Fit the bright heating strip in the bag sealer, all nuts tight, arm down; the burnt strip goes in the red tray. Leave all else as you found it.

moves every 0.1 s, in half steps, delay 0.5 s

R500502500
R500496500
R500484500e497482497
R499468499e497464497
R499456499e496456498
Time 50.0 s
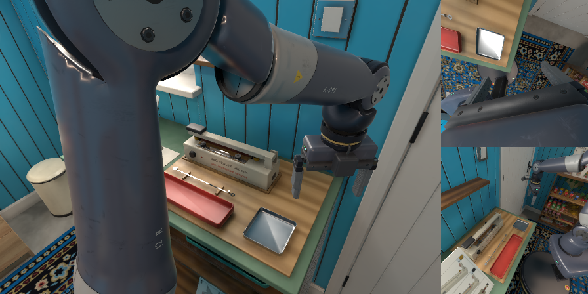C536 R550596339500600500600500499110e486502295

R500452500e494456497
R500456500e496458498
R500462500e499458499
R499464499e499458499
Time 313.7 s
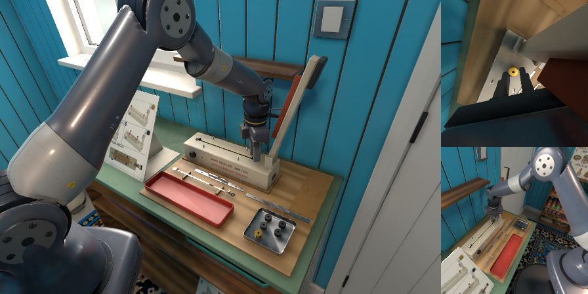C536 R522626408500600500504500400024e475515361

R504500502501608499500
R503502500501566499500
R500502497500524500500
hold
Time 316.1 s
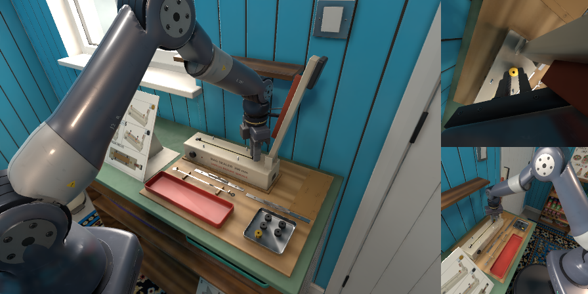C536 R523626408500600500521500402018e475515361

R504500502500616500500
R504502502500608500500
R501500501500566500500
R500500500500524500500
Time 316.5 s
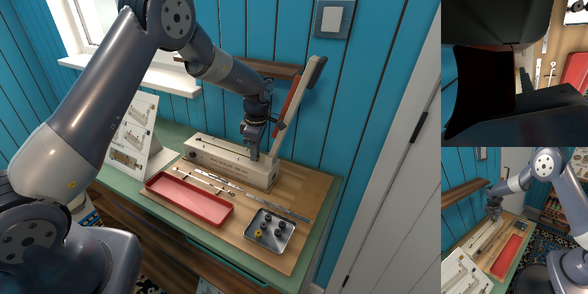C536 R523626409500600500446500416024e476516362

hold
hold
R497502497501462499491
R494502497501422499500
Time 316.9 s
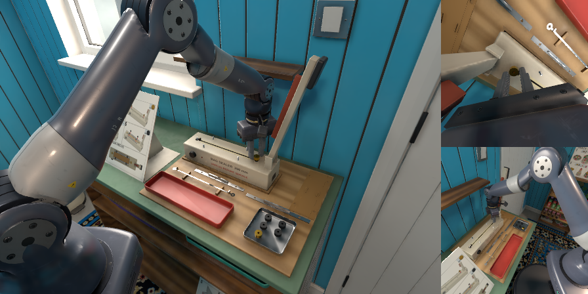C536 R524626410500600500402500482024e476517362

R493500496500398500500
R493500496500390500500
R495500494500384500500
R496500493500382500500
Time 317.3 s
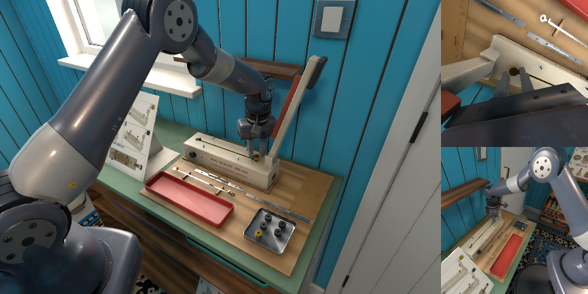C536 R524626410500600500402500483024e476517362

R499500493500384500500
R499500493500392500500
R500500494500434500500
R500500497500478500500
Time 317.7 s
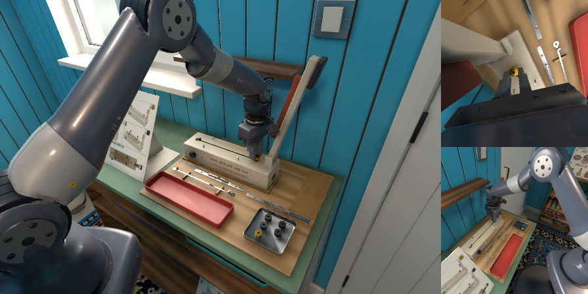C536 R523626409500600500442500418018e476516362

hold
R499500499
R499500499500506500506
R499500501500538500500
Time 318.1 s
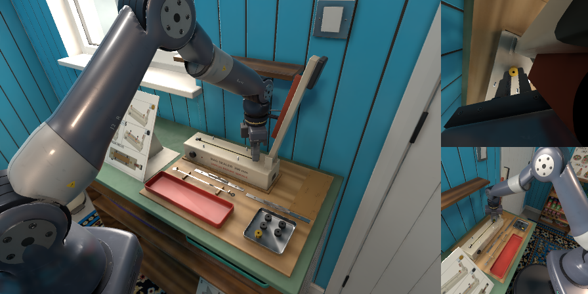C536 R523626408500600500520501402018e476515361

R499500501500574500500
R500502503500600500500
R501502504500610500500
R501502504500616500500
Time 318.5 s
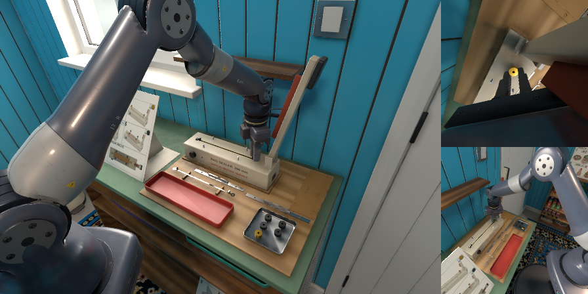C536 R523626408500600500524500403018e476515361

R501500504500616500500
R503500503500616500500
R504500502500608500500
R501502499500566500500
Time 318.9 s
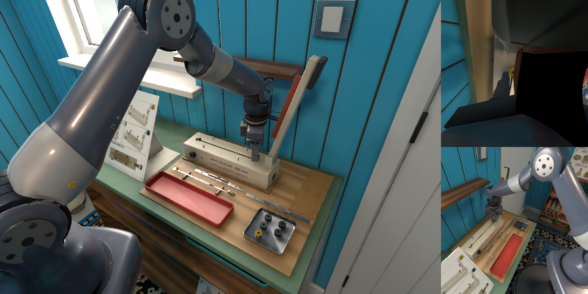C536 R523626409500600500465500406024e476516362

R500502497500522500500
hold
hold
R496500498501462499492
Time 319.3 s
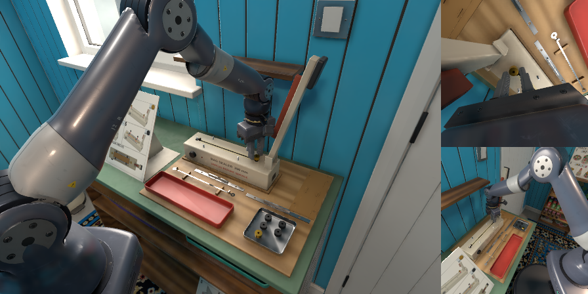C536 R523626410500600500406500467024e476517362

R494500497501422499500
R494500497500398500500
R493500496500388500500
R495500494500384500500
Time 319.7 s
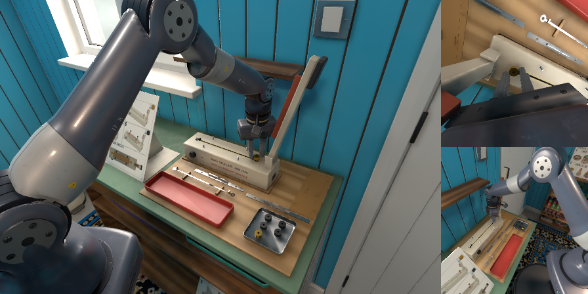C536 R524626410500600500401500486024e476517362

R496500493500384500497
R497500491500384500500
R499500493499392499500
R499500496499432499500
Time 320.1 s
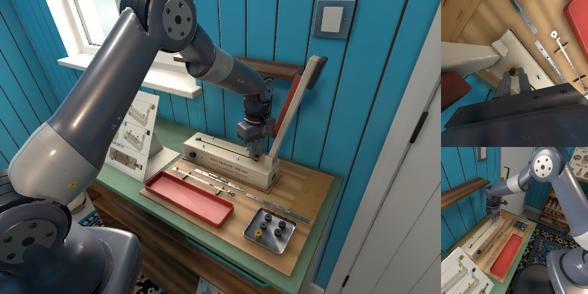C536 R523626409500600500426500432018e476516362

R500500497500476500500
R499500499
hold
R499500499500508500506
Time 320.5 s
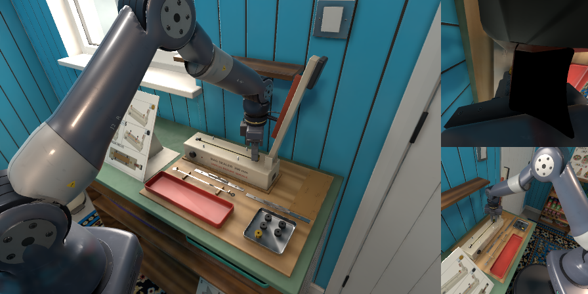C536 R522626408500600501505501400018e476515361

R499500501500540500500
R499500501500574500500
R500502503500598500500
R501502504500610500500
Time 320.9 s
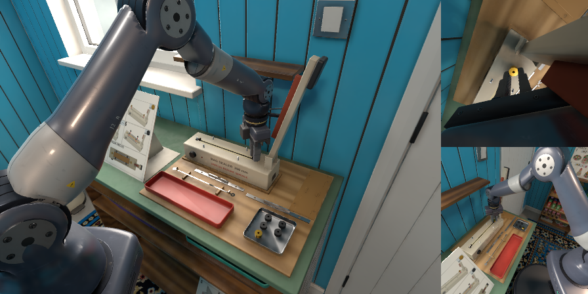C536 R523626408500600500525500403018e476515361

R501502504500614500500
R503502503500616500500
R504500502500618500500
R504500502501608499500
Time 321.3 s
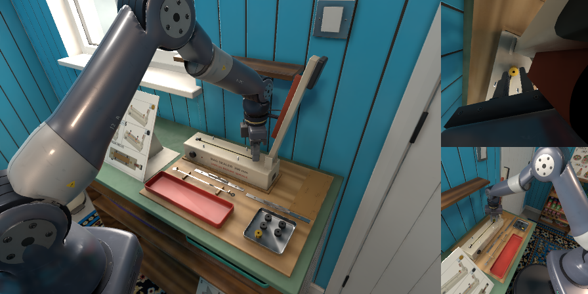C536 R523626408500600500485500401024e476516361

R501502501501566499500
R499502499
R499500499500502500500
hold
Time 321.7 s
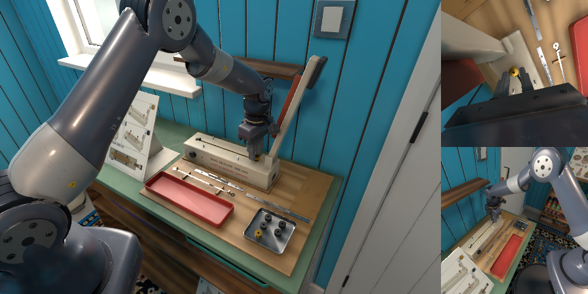C536 R523626410500600500415500448024e476517362

R499500499500494500492
R497502497500462500500
R494502497500426500500
R494502497500402500500
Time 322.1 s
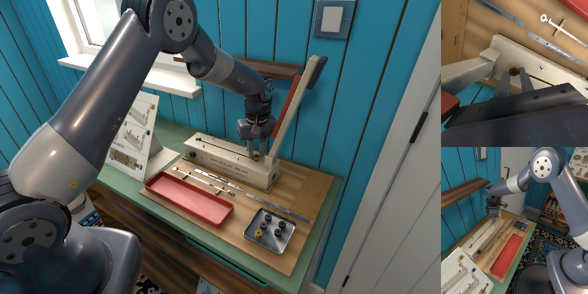C536 R524626410500600500401500486024e476517362

R495502494500388500500
R496502493500386500500
R496502493500386500500
R497502491500384500500
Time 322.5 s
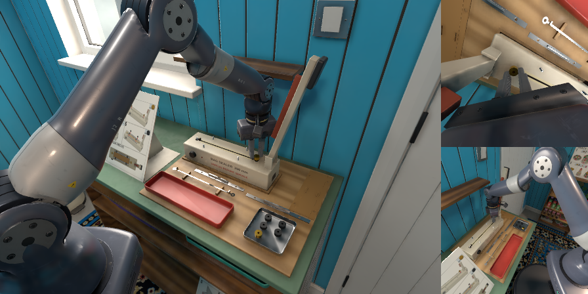C536 R523626410500600500406500467018e476517362

R499502493500390500500
R499502496500434500500
R500502497500476500500
R499502499
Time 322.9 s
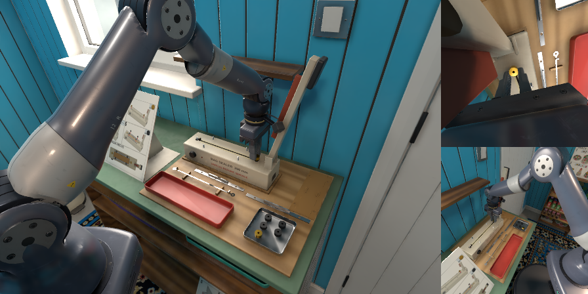C536 R523626409500600500462500408018e475516361

hold
R499502499500508500506
R499502501500540500500
R499502501500574500500
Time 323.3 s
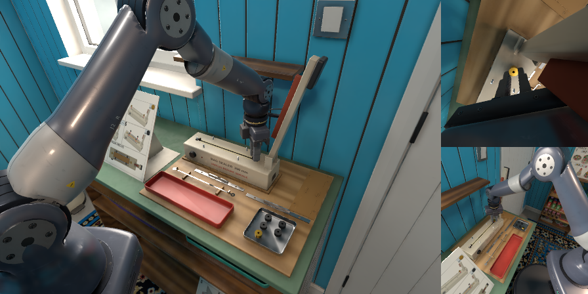C536 R523626408500600501524501403018e476515361

R500500503500598500500
R501500504500612500500
R501502504500614500500
R503502503500616500500
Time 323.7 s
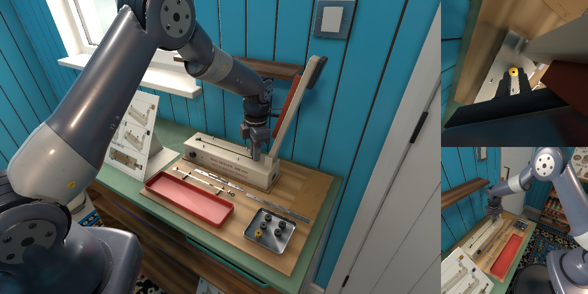C536 R522626408500600500518500402023e476515361

R504500504500616500500
R504500502500608500500
R501500499501568499500
hold
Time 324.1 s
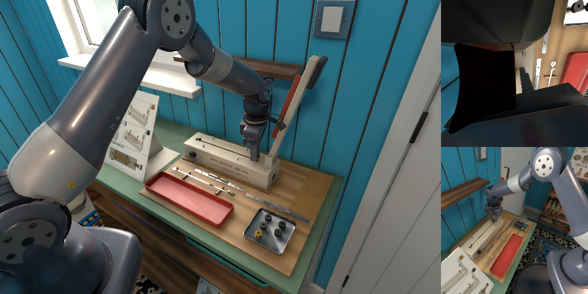C536 R523626409500600500445500416024e476516362

R499500499500502500500
hold
hold
R499502499500462500491
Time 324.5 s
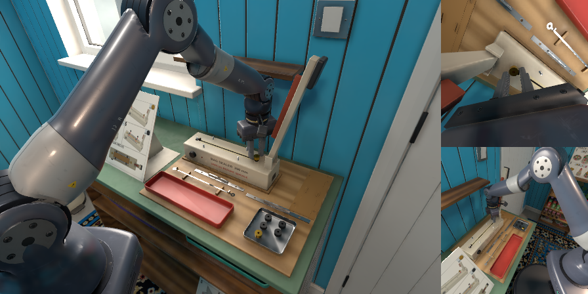C536 R524626410500600500402500482024e476517362

R496502498500422500500
R493500496500400500500
R493500496500390500500
R495500494500386500500
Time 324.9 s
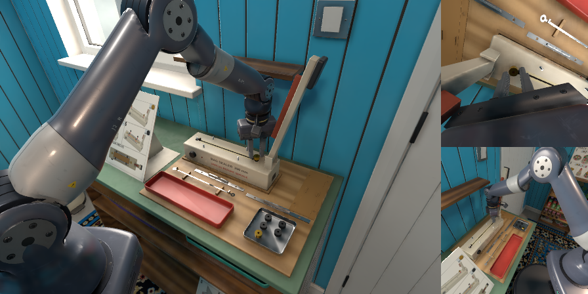C536 R524626410500600500401500486024e476517362

R496500493500386500500
R496500493500384500500
R499500493500392500500
R499500496500432500500
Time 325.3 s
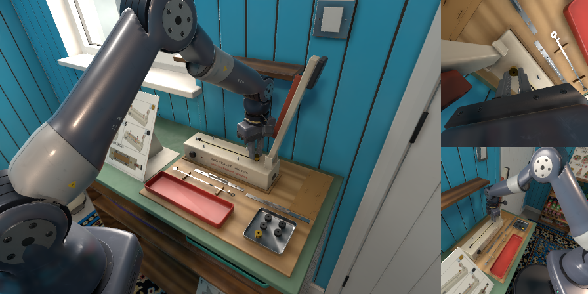C536 R523626409500600500426500432018e476516362

hold
hold
hold
R497500500500538500506
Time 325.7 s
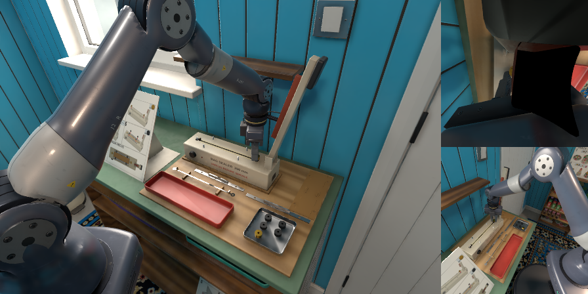C536 R523626408500600500505500400018e476515361

R499500501500578500500
R500500503500600500500
R501502504500610500500
R501502504500616500500
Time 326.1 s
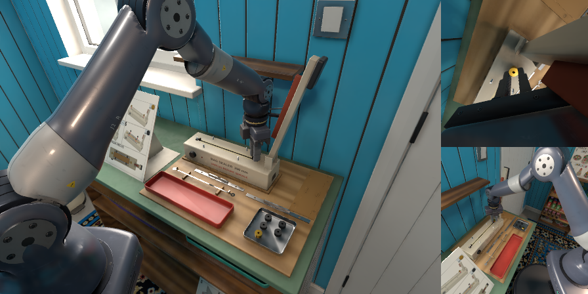C536 R523626408500600500524500403018e476515361

R503502503500616500500
R503502503501618499500
R504500502501608499500
R503500500500566500500
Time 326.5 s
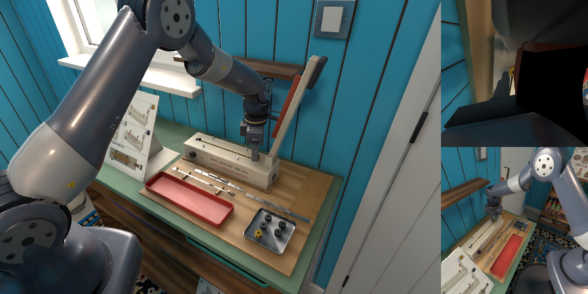C536 R523626409500600500465500406024e476516362

hold
hold
hold
R497500497501462499492
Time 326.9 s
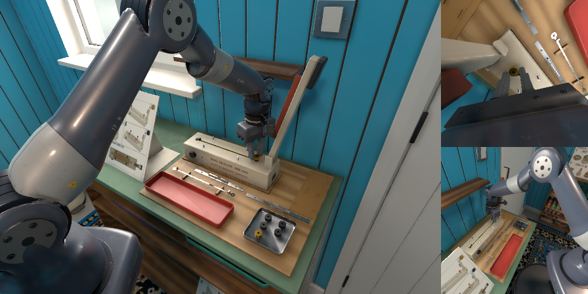C536 R523626410500600500406500467024e476517362

R494500497501422499500
R493500496500400500500
R493502496499388501500
R495502494500386500500
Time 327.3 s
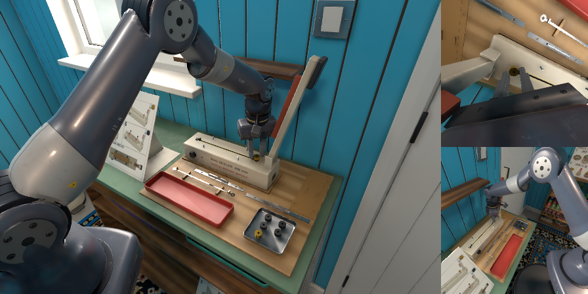C536 R524626410500600500401500486024e476517362

R495502494500384500497
R496502493499384501500
R499502493499392501500
R499502496500434500500
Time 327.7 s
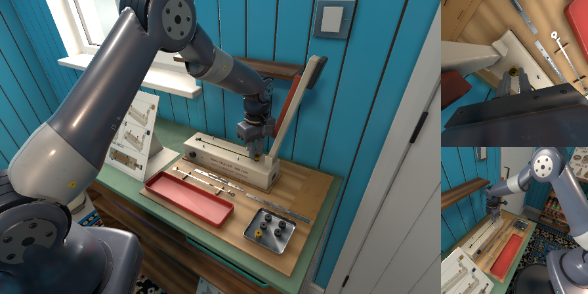C536 R523626409500600500426500432019e476516362

R497502497500478500500
hold
hold
R499502501500538500506
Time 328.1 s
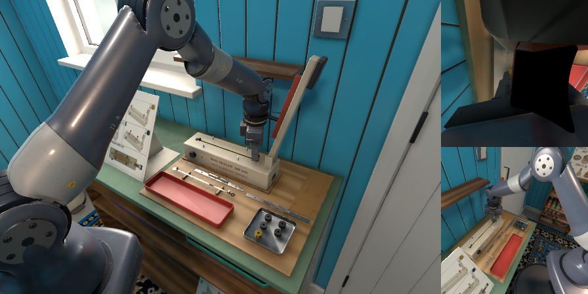C536 R523626408500600500505500400018e476516361

R500502503500578500500
R500502503500600500500
R501500504500612500500
R501500504500616500500
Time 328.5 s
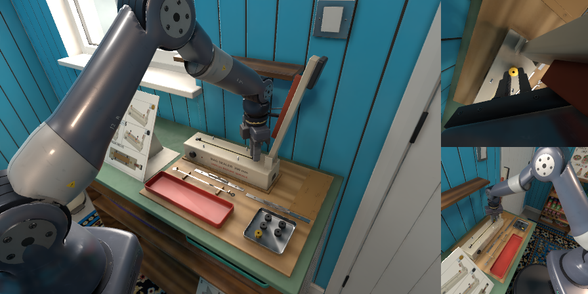C536 R522626408500600500524500403018e476515361

R503500503501616499500
R504500502501614499500
R504500502500608500500
R503502500500566500500
